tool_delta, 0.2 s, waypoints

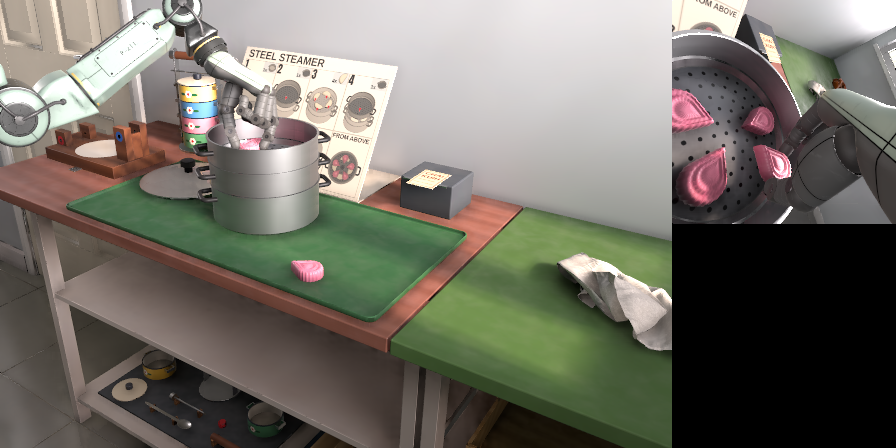R -161 376 1160, -2 95 -32, 100 0 -6, 19, tips 20 30 149, 20 82 150, 8 54 77, -14 52 67. Camera 558, 0 43 90, 100 -1 0

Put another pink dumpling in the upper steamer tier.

R505502508500501503485t500507499i501493499m500500500r500500500
